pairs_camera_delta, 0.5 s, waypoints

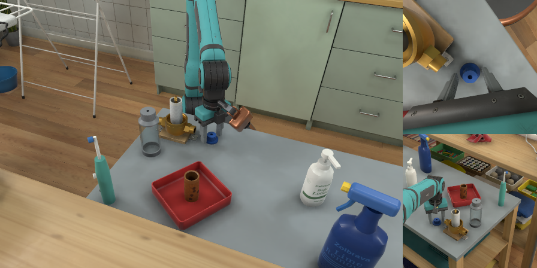R 34 4 1096, -2 78 63, 80 -36 48, 55. Camera 713, 2 -78 -63

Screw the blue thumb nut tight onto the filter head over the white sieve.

position x=+0 y=+0 z=+0 grip=-36
